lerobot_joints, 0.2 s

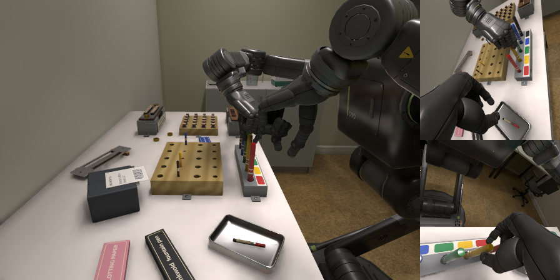R joints 106 20 -91 88 132 -83 -79, 410 5 144, 0 0 -100, -82 58 0, 8, tips 15 31 125, 16 63 125, 7 45 63, -10 42 56, -22 41 51. L joints 82 74 -43 125 106 -80 -2, 387 243 223, 0 0 -100, -58 81 0, 5, tips 16 -32 124, 16 -62 125, 7 -43 75, -10 -40 66, -22 -39 60. Torso joints 181. Base. Camera 522 641 402, 1 -92 -39, -100 -1 1
{"right_j1.pos": 106.3, "right_j2.pos": 20.3, "right_j3.pos": -90.7, "right_j4.pos": 88.2, "right_j5.pos": 132.2, "right_j6.pos": -83.4, "right_j7.pos": -78.5, "right_grip.pos": 8, "right_thumb_x.pos": 15.1, "right_thumb_y.pos": 31.4, "right_thumb_z.pos": 124.9, "right_index_x.pos": 15.6, "right_index_y.pos": 63.4, "right_index_z.pos": 125.5, "right_middle_x.pos": 6.8, "right_middle_y.pos": 44.7, "right_middle_z.pos": 62.8, "right_ring_x.pos": -10.0, "right_ring_y.pos": 42.1, "right_ring_z.pos": 56.4, "right_little_x.pos": -21.8, "right_little_y.pos": 41.4, "right_little_z.pos": 51.2, "left_j1.pos": 82.5, "left_j2.pos": 74.3, "left_j3.pos": -43.2, "left_j4.pos": 125.0, "left_j5.pos": 106.0, "left_j6.pos": -80.3, "left_j7.pos": -2.0, "left_grip.pos": 6, "left_thumb_x.pos": 15.7, "left_thumb_y.pos": -32.2, "left_thumb_z.pos": 124.0, "left_index_x.pos": 15.5, "left_index_y.pos": -61.7, "left_index_z.pos": 125.5, "left_middle_x.pos": 6.6, "left_middle_y.pos": -43.5, "left_middle_z.pos": 74.6, "left_ring_x.pos": -10.2, "left_ring_y.pos": -40.1, "left_ring_z.pos": 66.0, "left_little_x.pos": -21.8, "left_little_y.pos": -39.3, "left_little_z.pos": 59.5, "t1.pos": 180.9, "forward.pos": 0.0, "left.pos": 0.0, "turn_left.pos": 0.0}

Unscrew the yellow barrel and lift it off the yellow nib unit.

{"right_j1.pos": 109.8, "right_j2.pos": 28.4, "right_j3.pos": -94.8, "right_j4.pos": 99.5, "right_j5.pos": 127.8, "right_j6.pos": -64.3, "right_j7.pos": -53.8, "right_grip.pos": 9, "right_thumb_x.pos": 15.2, "right_thumb_y.pos": 30.0, "right_thumb_z.pos": 124.9, "right_index_x.pos": 15.5, "right_index_y.pos": 63.3, "right_index_z.pos": 125.6, "right_middle_x.pos": 6.9, "right_middle_y.pos": 43.7, "right_middle_z.pos": 66.8, "right_ring_x.pos": -10.0, "right_ring_y.pos": 40.1, "right_ring_z.pos": 62.4, "right_little_x.pos": -20.8, "right_little_y.pos": 39.4, "right_little_z.pos": 56.2, "left_j1.pos": 82.3, "left_j2.pos": 74.5, "left_j3.pos": -43.2, "left_j4.pos": 125.0, "left_j5.pos": 106.0, "left_j6.pos": -80.2, "left_j7.pos": -2.1, "left_grip.pos": 6, "left_thumb_x.pos": 15.6, "left_thumb_y.pos": -32.1, "left_thumb_z.pos": 124.0, "left_index_x.pos": 15.7, "left_index_y.pos": -61.5, "left_index_z.pos": 125.5, "left_middle_x.pos": 6.5, "left_middle_y.pos": -43.0, "left_middle_z.pos": 74.0, "left_ring_x.pos": -10.2, "left_ring_y.pos": -40.9, "left_ring_z.pos": 65.9, "left_little_x.pos": -21.0, "left_little_y.pos": -39.6, "left_little_z.pos": 58.9, "t1.pos": 181.8, "forward.pos": 0.0, "left.pos": -0.1, "turn_left.pos": 0.0}
